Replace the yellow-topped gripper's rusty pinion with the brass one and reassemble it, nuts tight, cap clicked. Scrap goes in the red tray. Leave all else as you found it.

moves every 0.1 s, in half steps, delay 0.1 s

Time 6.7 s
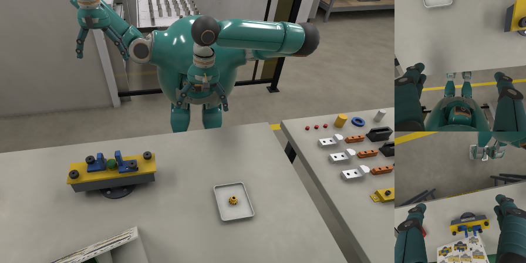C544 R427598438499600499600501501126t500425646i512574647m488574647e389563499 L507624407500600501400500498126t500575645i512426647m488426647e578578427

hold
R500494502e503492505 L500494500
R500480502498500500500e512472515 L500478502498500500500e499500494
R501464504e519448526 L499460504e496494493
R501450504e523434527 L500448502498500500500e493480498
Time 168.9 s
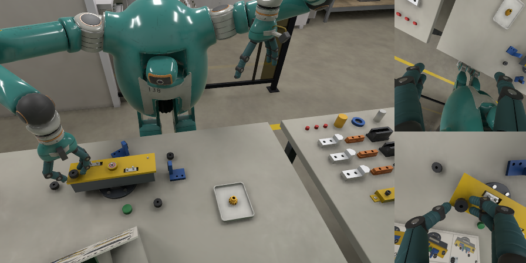C544 R413648359500600499582500557033t500474645i512524646m488524646e356580405 L548599425500600500419500441126t500575645i512426647m488426647e601561474

R498500502500594500500t500504500i500497500m500497500
R500500502500570500500t500505500i500496500m500496500
R500500500500544500500t500505500i500496500
R500500500500520500500t500505500i500496500m500496500
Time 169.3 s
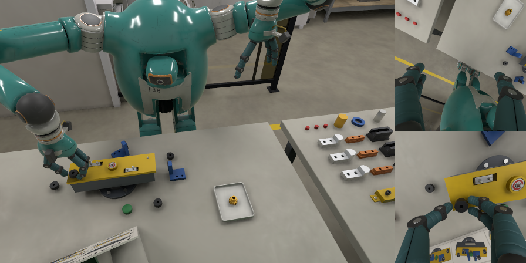C544 R413648359500600500600500500027t500478645i512521646m488522646e356580406 L548599425500600500419500441126t500575645i512426647m488426647e601561474

R500500500500506500500t500504500i500496500m500496500
Ri500496500m500496500
Rt500505498i500497499m500498499
R500500500500494500500t500512495i500491497m500493497
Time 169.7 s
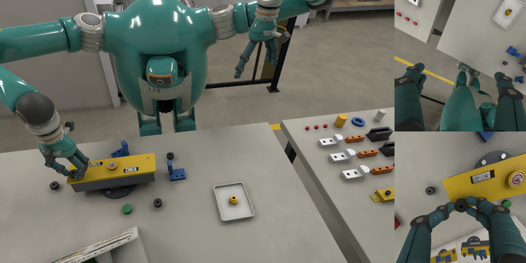C544 R413648359500600500600500494020t500481646i512518647m488518646e356580406 L548599425500600500419500441126t500575645i512426647m488426647e601561474

R500500500500472500500t500516493i500489496m500490496
R502500498500446500500i500488496e500498500
R502498498500416500500t500516493i500487495m500489496
R502498498500396500500
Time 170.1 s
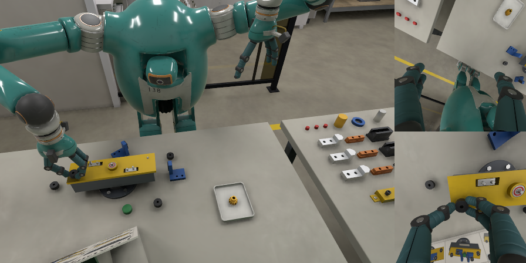C544 R413648359500600500597500523017t500484644i512517646m488517645e356580406 L548599425500600500419500441126t500575645i512426647m488426647e601561474

R502498498500386500500t500519492i500485495m500487496
R502498498498384500500t500521491i500484494m500486495e500500500
R502498498498384500500t500521490i500483493m500485494
R504498500500384500500t500520491i500484494m500486495
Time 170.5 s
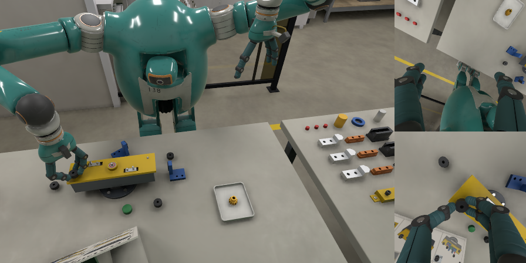C544 R413648358500600499548500588016t500484645i512517646m488517645e356580405 L548599425500600500419500441126t500575645i512426647m488426647e601561474

R504498500500384500500t500518492i500485494m500487495
R502498500500386500500t500517493i500486495m500488496e500498500
R502498502500386500500t500516493
R502498502500384500500t500515493i500487495m500489496
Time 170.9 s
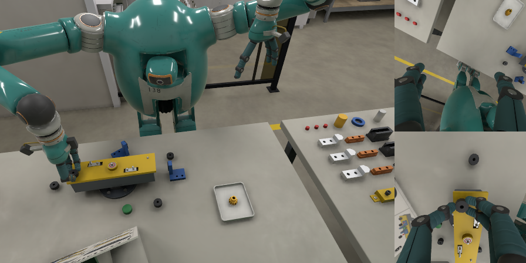C544 R414648358500600500466500594016t500484645i512517646m488517646e356581405 L548599425500600500419500441126t500575645i512426647m488426647e601561474

R502500502500384500500i500488495
R502500502498384498500t500514494i500488496m500490497
R500498502498384498500e498496502
R500498502500384500500
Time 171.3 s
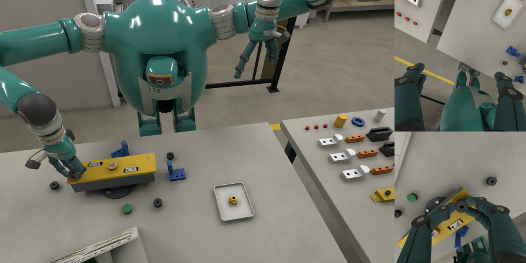C544 R414648359501600499406501535016t500484645i512517646m488517646e356582405 L548599425500600500419500441126t500575645i512426647m488426647e601561474

R500500502500384500500
R500500500500384500500
R498498500500384500500t500512495i500489496m500491497
R498500500500386500500e498498502
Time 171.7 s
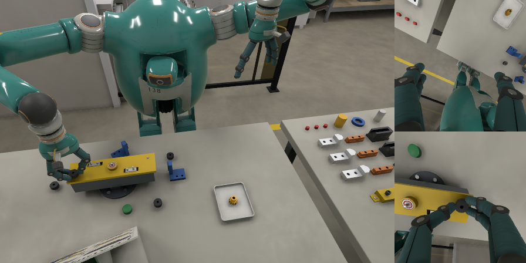C544 R414648359500600500412500452016t500484645i512517646m488517646e356582405 L548599425500600500419500441126t500575645i512426647m488426647e601561474

R498500500500386498500i500490496
R498498500500386498500t500516493i500488495m500489496
R498500498498400500500t500524488i500481492m500482493
R500500500498420500500t500526486i500479491m500480491
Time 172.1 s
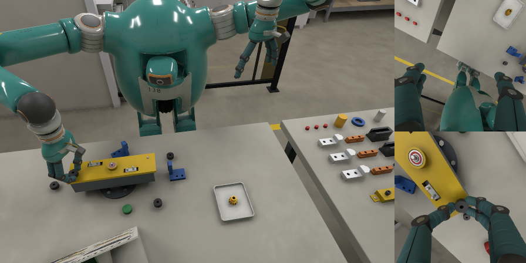C544 R414648359500600500477500403016t500484645i512517646m488517646e355582405 L548599425500600500419500441126t500575645i512426647m488426647e601561474

R500500500500444500500t500527486i500479491
R500500498500464500500m500480491
R500498498500482500500
R500494498
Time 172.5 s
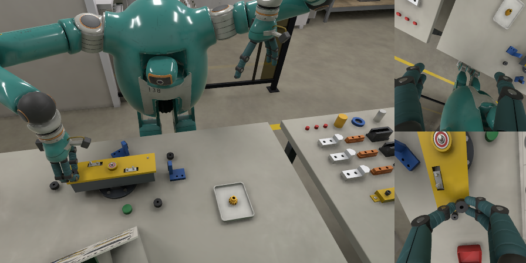C544 R414648360500600499515499401015t500484644i512516646m488516646e355583406 L548599425500600500419500441126t500575645i512426647m488426647e601561474

R500492498
R500494500
R500496502
hold
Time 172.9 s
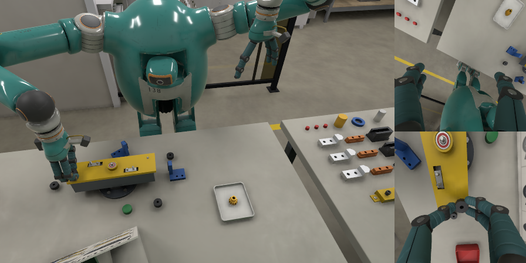C544 R414646359500600499515499401015t500484644i512516646m488516646e355583406 L548599425500600500419500441126t500575645i512426647m488426647e601561474

hold
hold
R504486496500504500500
R509474487500510500500
R524482470502522500500e528494476
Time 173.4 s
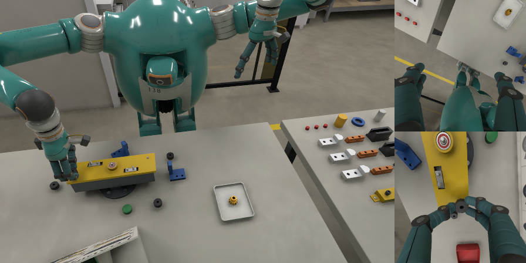C544 R414645359500600499514499401015t500484644i512516646m488516646e355582405 L548599425500600500419500441126t500575645i512426647m488426647e601561474

R539502453502538500500
R552522438502550500500
R555542432500554500500
R546564443500546502500
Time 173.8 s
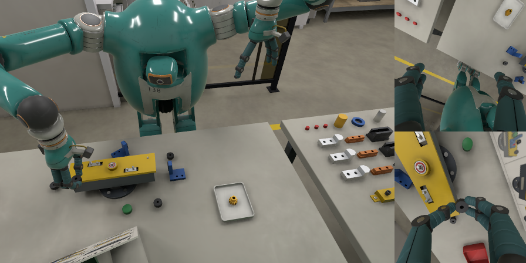C544 R422645350501600501488501401015t500484644i512516646m488516646e365584398 L548599425500600500419500441126t500575645i512426647m488426647e601560474

R533582460500534500500
R518586477498522500500
R507576487498510500500
R504556496
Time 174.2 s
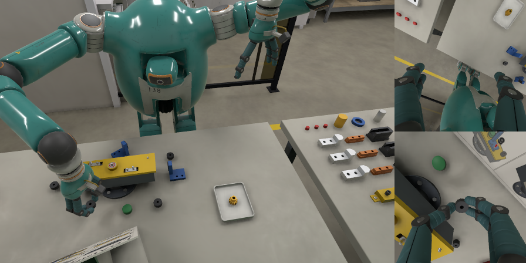C544 R429661340500600501462501407015t500484644i512516646m488516646e376593391 L548599425500600500419500441126t500575645i512426647m488426647e601561474

R500540500
R500520500
hold
hold
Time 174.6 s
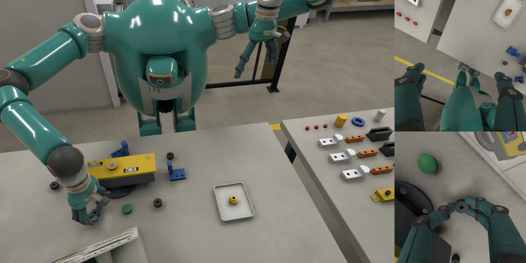C544 R430669340500600501461501408015t500484644i512516646m488516645e377597390 L548599425500600500419500441126t500575645i512426647m488426647e601560474

hold
hold
R500500500t500520491i500484494m500484494
Rt500507497i500494498m500494498
Rt500499500i500501500m500501500
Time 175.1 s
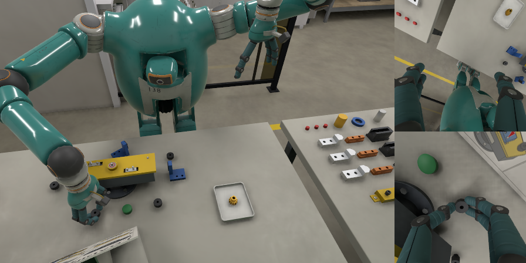C544 R430669340500600501461501408015t500484645i512516646m488516646e377597390 L548599425500600500419500441126t500575645i512426647m488426647e601561474

Rt500498500i500502500m500502500
Rt500498500i500503500m500503500
Rt500497500i500504500m500504500
Rt500494500i500506500m500506500
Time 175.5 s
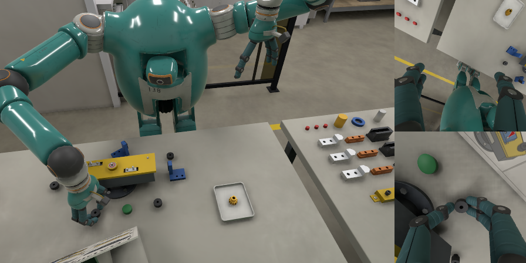C544 R430669340500600501461501408021t500481645i512519646m488519646e377597390 L548599425500600500419500441126t500575645i512426647m488426647e601561474

hold
Rm500503501
Ri500501501
R500496500
R500472500
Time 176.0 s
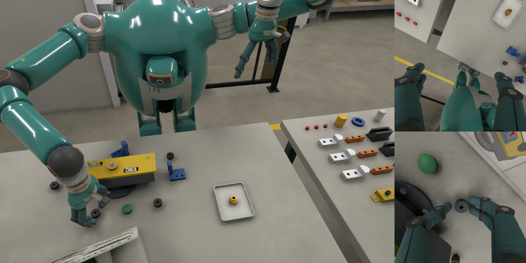C544 R430669340500600501462501408032t500475645i512524646m488524646e377597390 L548599425500600500419500441126t500575645i512426647m488426647e601560474

R500444500t500499501
R500420500
R500410500
R500420500
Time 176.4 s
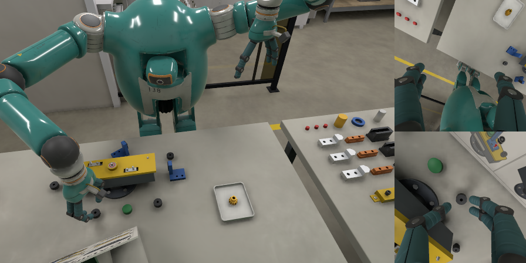C544 R430659340501600500462501408033t500474646i512524647m488524647e376592391 L548599425500600500419500441126t500575645i512426647m488426647e601560474

R500442502
R500470500
R500490500
R500500500
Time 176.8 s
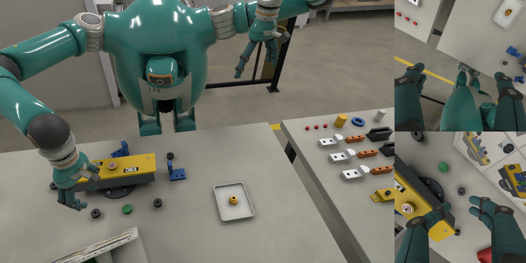C544 R430646340501600500461501408033t500474646i512524647m488524647e376586391 L548599425500600500419500441126t500575645i512426647m488426647e601560474

hold
hold
Rt500493502i500507502m500507502
Rt500478504i500523504m500523504
Rt500464502i500534502m500537502
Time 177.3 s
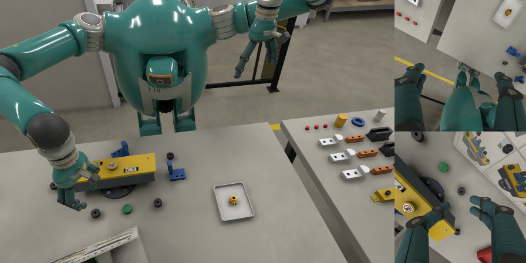C544 R430645340500600501461501408041t500470647i512528648m488528648e376586391 L548599425500600500419500441126t500575645i512426647m488426647e601560474

Rt500461498i500541498m500537499
Rt500473496i500529496m500529496
Rt500485496
hold
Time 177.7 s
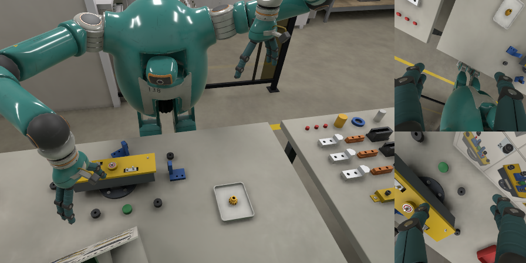C544 R430646340500600501461501408124t500429647i512571648m488570648e376586391 L548599425500600500419500441126t500575645i512426647m488426647e601560474

Rm500502499
hold
R500498502500498500500t500504500i500497499m500496499
R503488512500492500500t500513500i500489500m500488500
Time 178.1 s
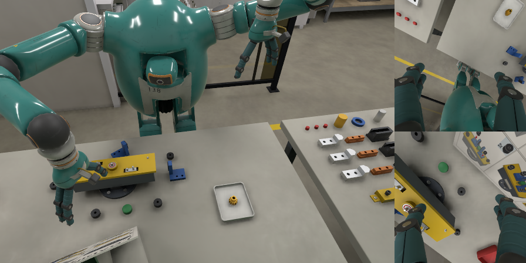C544 R430646340500600501462501408126t500425645i512573647m488573647e376586391 L548599425500600500419500441126t500575645i512426647m488426647e601560474

R510480527498484500500i500489500m500489500
R520482563496464500500t500510500i500489500m500489500e477480514
R531490594494444502500t500507500i500490500m500489500
R533496604494438502500t500505500i500490500m500489500
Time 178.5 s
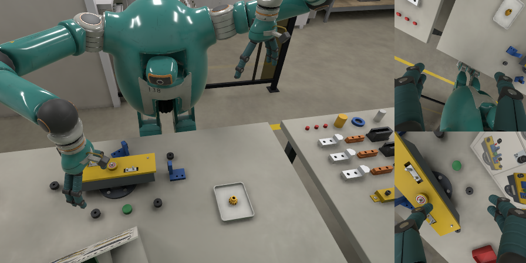C544 R433642349500600498481498402103t500440646i512559647m488559647e373584393 L548599425500600500419500441126t500575645i512426647m488426647e601561474

R531502596496444500500t500505500i500489500m500489500
R523518569498460498500t500506500i500490500m500489498
R513530537500478498500t500507499i500489495m500489493
R505522516t500508500i500489491m500488488
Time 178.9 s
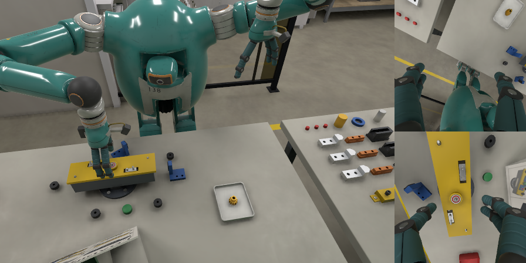C544 R439644367501600495516495402082t500447646i512547647m488545646e368583395 L548599425500600500419500441126t500575645i512426647m488426647e601560474

R502508504500498500500t500508498i500487485m500488486
Rt500509494i500489488m500490490
Rt500509491i500496493m500496495
R500500500502500500500t500510489i500497498m500497499
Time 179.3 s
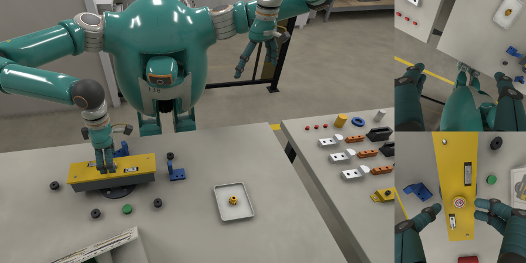C544 R439646368501600495519494402055t500458642i512530632m488530631e368584395 L548599425500600500419500441126t500575645i512426647m488426647e601560474

Rt500511489i500498499
Rt500508497i500497499m500498499
Rt500504503i500492498m500493498
Rt500497502i500499500m500499500
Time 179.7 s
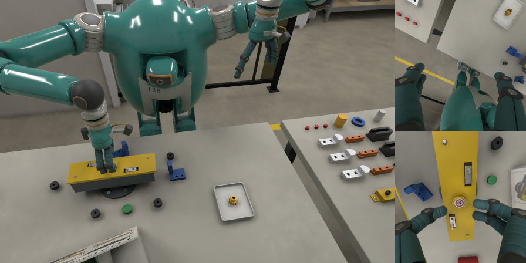C544 R439646368501600495519495402041t500470632i512528630m488528630e368584395 L548599425500600500419500441126t500575645i512426647m488426647e601561474

Rt500499497m500501501
R500506500t500501495
R500522500
R500538500498500500500t500499500i500499500m500499500
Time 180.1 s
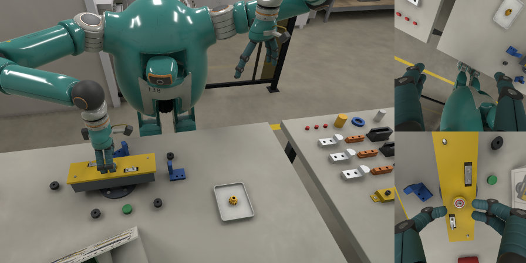C544 R439647368501600495519495402040t500470630i512527630m488527631e368585395 L548599425500600500419500441126t500575645i512426647m488426647e601560474

R500540500t500501500i500501500m500501500
R500530500t500509500i500494500m500493500
R500516500t500514499i500488500m500488500
Ri500488500m500488500
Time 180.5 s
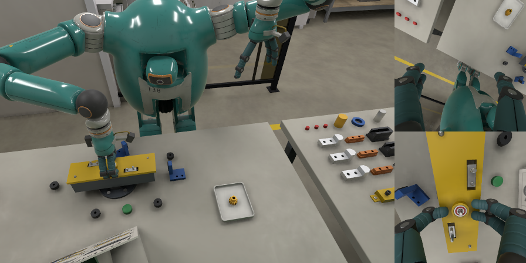C544 R439654368501600495519495402033t500474629i512524631m488524631e368588395 L548599425500600500419500441126t500575645i512426647m488426647e601560474

Rt500507501i500495500m500495500
Rt500495500i500500499m500498499
Rt500502497i500495496m500493496
Rt500507495i500490494m500489494
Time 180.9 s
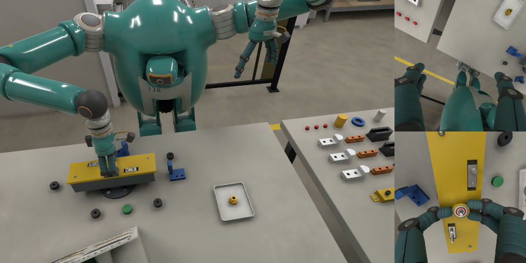C544 R439654368501600495519495402023t500478628i512518631m488519631e368588395 L548599425500600500419500441126t500575645i512426647m488426647e601561474

Rt500511495i500489495m500488495
Rm500489495
R498504500t500514495i500487495m500486495
hold
Rm500486494
hold
R498500500
R498486500
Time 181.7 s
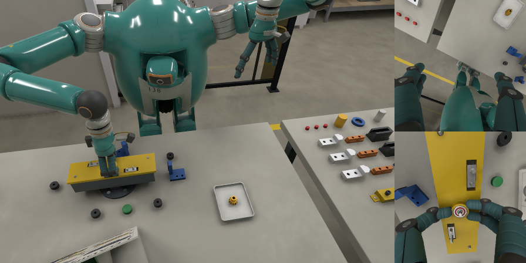C544 R439654368501600494519494402022t500478628i512517630m488517631e368588395 L548599425500600500419500441126t500575645i512426647m488426647e601560474

R500468500
R502452500
R500454500
R500472500
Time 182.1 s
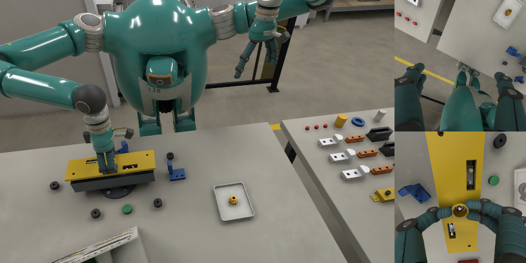C544 R439649368501600494519494402021t500479629i512517631m488517632e368586395 L548599425500600500419500441126t500575645i512426647m488426647e601561474

hold
hold
hold
R490488505e492486507
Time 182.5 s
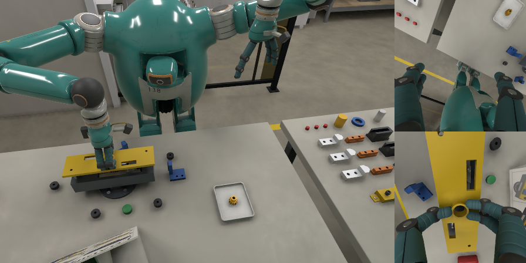C544 R439645368501600494519494402021t500479629i512517631m488517632e368584395 L548599425500600500419500441126t500575645i512426647m488426647e601561474

R475476510
R443472520
R416478530502500500500
R398480535
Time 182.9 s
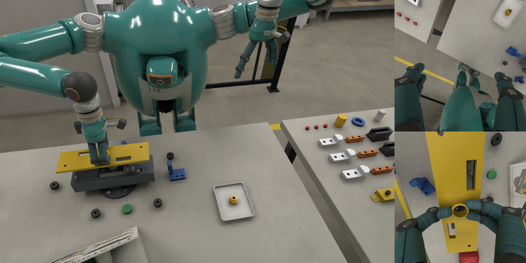C544 R433642370501600494519494402021t500479629i512517631m488517632e363581400 L548599425500600500419500441126t500575645i512426647m488426647e601561474

R390482538
R388492538
R392508538
R406538535
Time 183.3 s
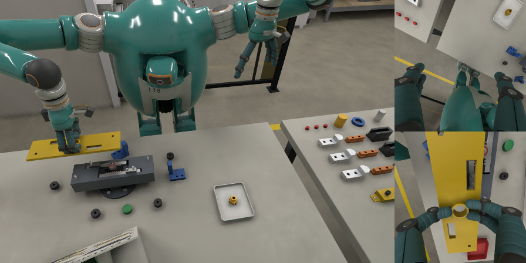C544 R410639378501600495519495402021t500479629i512517631m488517632e345575419 L548599425500600500419500441126t500575645i512426647m488426647e601561474

R424570527
R445594518502500502500
R465602510
R480594507
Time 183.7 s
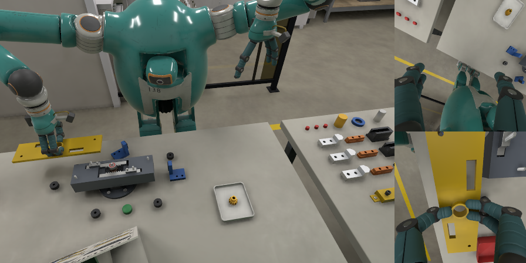C544 R393652384501600496519495402021t500479629i512517631m488517632e338573433 L548599425500600500419500441126t500575645i512426647m488426647e601561474

R490578505
R496558502e505518482
R500540502
R502518500
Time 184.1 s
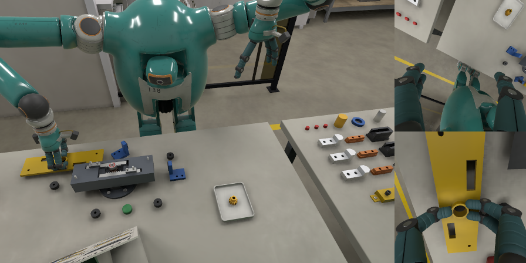C544 R390671385501600496519496402021t500479629i512517631m488517632e338578430 L548599425500600500419500441126t500575645i512426647m488426647e601561474

R500506500
hold
hold
R500502502t500512494i500489494m500487493
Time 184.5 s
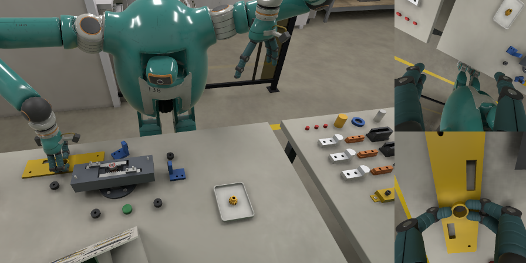C544 R390672385500600495519495402021t500478628i512516631m488517631e339579429 L548599425500600500419500441126t500575645i512426647m488426647e601561474

Rt500508496i500492496m500491495
Rt500503499i500497499m500497499
Rt500499500i500501500m500501500
Rt500498500i500502500m500502500
Rt500497500i500504500m500503500
Rt500496500i500505500m500504500
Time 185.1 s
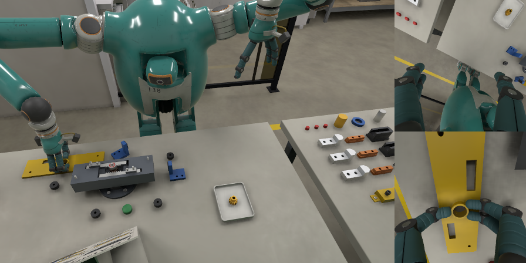C544 R390672385500600495519495402024t500477628i512517631m488518631e339579429 L548599425500600500419500441126t500575645i512426647m488426647e601561474

Rt500491502i500512500m500511500
R500500502t500490503i500512500m500512500
Rt500491503i500511500m500511500
Ri500502500m500502500
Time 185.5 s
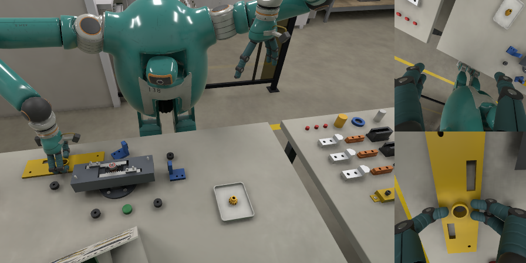C544 R390672385501600496519496402039t500471629i512527631m488527631e339579429 L548599425500600500419500441126t500575645i512426647m488426647e601561474

Rt500495502i500498500m500498500
Rt500496501
Rt500497501
Rt500498501i500499500
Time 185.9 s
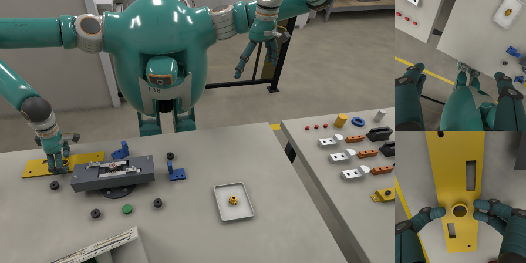C544 R390672385500600496519496402045t500467629i512529631m488529631e339579429 L548599425500600500419500441126t500575645i512426647m488426647e601561474

Rt500499501
hold
Rt500500502
Rt500501502
hold
Rt500501501
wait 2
R500500498t500501501
R502482498
R504456498
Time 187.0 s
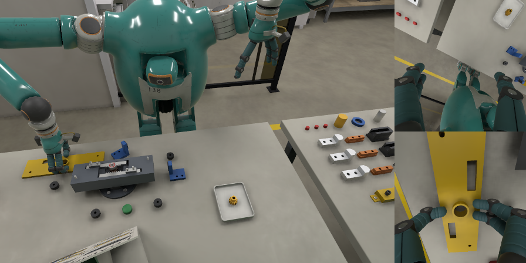C544 R390672386500600496519496402043t500468630i512528631m488528631e339579429 L548599425500600500419500441126t500575645i512426647m488426647e601561474

R516426495t500502500
R535412490t500506499i500496500m500496500
R561418480t500506499i500495500m500495500
R584434472t500505499i500495500m500495500
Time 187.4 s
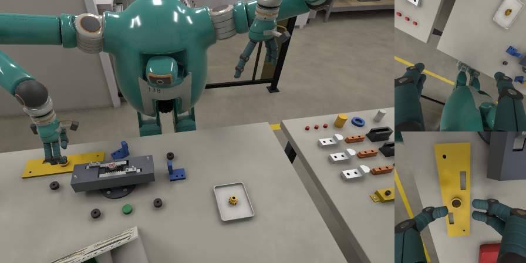C544 R396656384500600495519495402037t500472630i512526631m488526631e339575431 L548599425500600500419500441126t500575645i512426647m488426647e601561474

R600456465t500501500i500499500m500499500
R608472462t500500499i500499499m500499499e563522403
R610484462t500501500i500499500m500499500
R606488463t500500499i500498500m500498500
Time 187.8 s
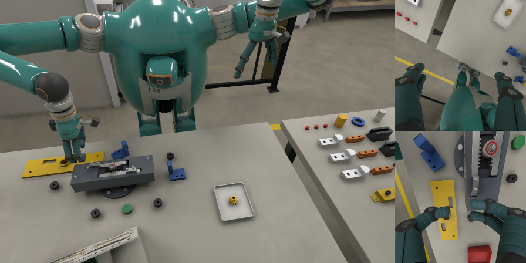C544 R417647376500600496519496402031t500475629i512523630m488523630e349579414 L548599425500600500419500441126t500575645i512426647m488426647e601561474

R594492467t500502499i500497499m500496499
R578492473t500501500i500499500m500499500
R555502482i500501500m500501500
R533512490
